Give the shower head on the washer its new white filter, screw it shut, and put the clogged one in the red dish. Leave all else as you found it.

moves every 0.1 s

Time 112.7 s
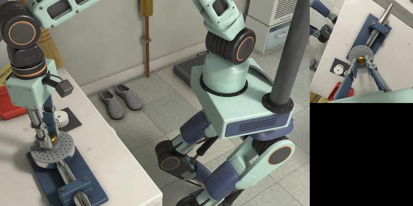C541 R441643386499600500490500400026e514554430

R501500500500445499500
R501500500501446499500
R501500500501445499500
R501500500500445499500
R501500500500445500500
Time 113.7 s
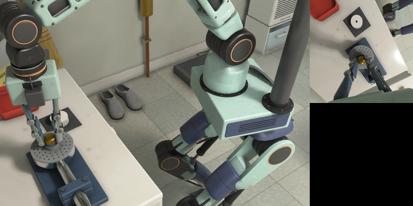C541 R441643385499600500593500537026e508554439

R500498500500445499500
R500497500500445499500
R500497500500444500500e495501505
R500497500500445500500
R500496500500445500500
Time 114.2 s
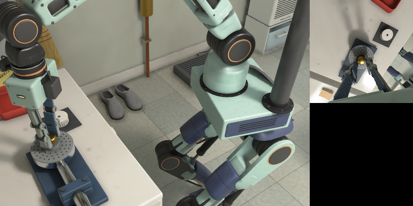C541 R441642386500600500515500599026e505555443

R500496500500446500500
R500498500500448500500
R500501500500459500500
R500501500500472500500e493503508
R500501500500486500500
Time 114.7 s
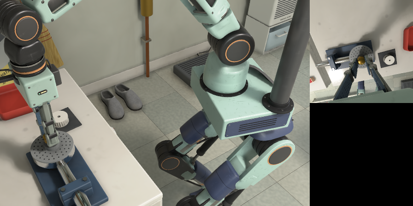C541 R441641386499600501438499579026e501556447

hold
hold
hold
R501491501
R503483502
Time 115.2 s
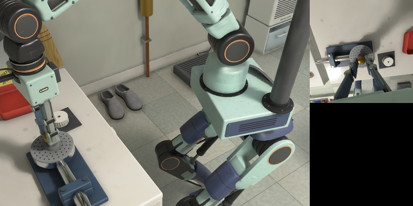C541 R441639386500600500435500576026e501556448

R511484507
R520494511
R529510516
R534524519500500499500
R533535519
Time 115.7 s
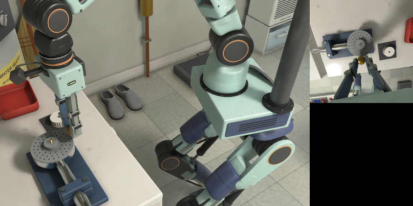C541 R454643394499600500435500576026e511549453

R529539517
R523537513
R516531509
R508523504
R503516501
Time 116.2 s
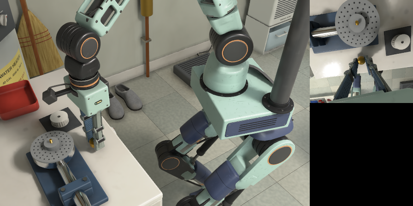C541 R463660399500600500435500576026e515547455

R500510500
R500507500
hold
hold
R500501500500500500526
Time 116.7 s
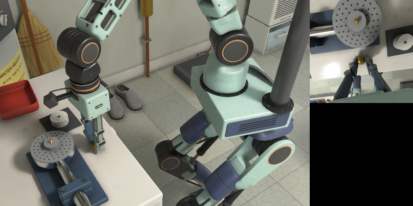C541 R463662399500600500435500576026e513548455

hold
hold
hold
hold
hold
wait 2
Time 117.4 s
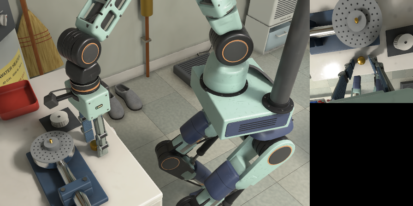C541 R463663399500600500435500576052e513548455

R500492500
R499482500
R493471496
R486466492
R475466486
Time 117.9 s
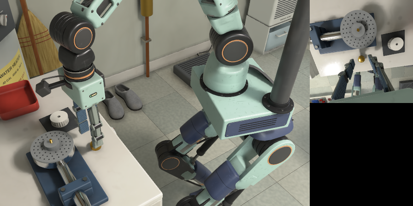C541 R460651397500600500436500576052e515547455

R468470482
R463477479
R464483479
R472493484
R481502489
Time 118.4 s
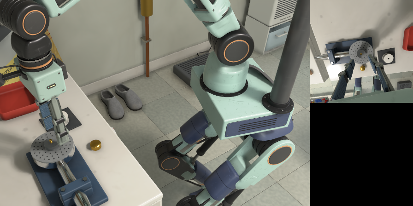C541 R443640387501600501435500576052e503555449

R490511495
R496516498
R500515500
R501510500
R500505500
